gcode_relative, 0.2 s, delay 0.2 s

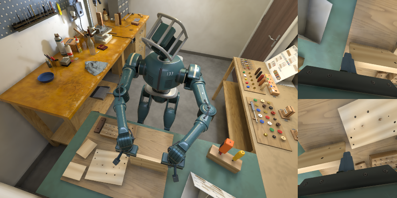R 610 -56 142, -8 0 -100, 0 -100 0, 0. L 604 183 143, -8 -1 -100, 2 -100 1, 0. Base. Camera 906 101 978, -66 -14 -74, -26 96 5

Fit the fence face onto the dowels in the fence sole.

T1 G91 G1 X0.7 Y-9.4 Z9.0
T2 G91 G1 X0.8 Y9.5 Z13.4
